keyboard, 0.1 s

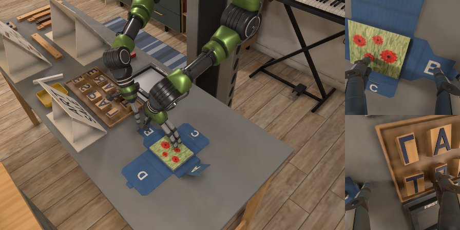R -205 812 781, -14 97 20, -55 -24 80, 126, tips 0 -75 146, 12 74 147, -12 73 147. L -70 818 639, 12 99 -10, -78 16 60, 126, tips 0 75 145, 12 -74 147, -12 -74 147. Base. Camera 845, -3 74 67, 100 3 0

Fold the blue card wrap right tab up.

R> d3 r1 s2
